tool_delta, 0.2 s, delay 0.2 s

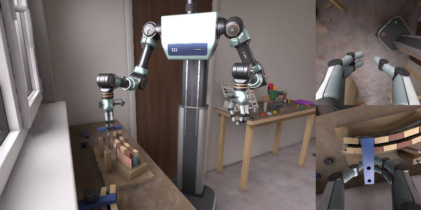R -246 352 941, 2 100 -4, 29 -5 -96, 20, tips 0 -19 144, 12 19 146, -12 19 146. L 373 303 885, 0 100 1, -33 -1 94, 23, tips 0 21 145, 12 -19 146, -12 -19 146. Base. Camera 1320, 0 25 97, 100 1 0

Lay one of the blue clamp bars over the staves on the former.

R499514505500499500485t500515494i500489496m500487496 L500501500500500500501t500501500i500500500m500500500 B500500500
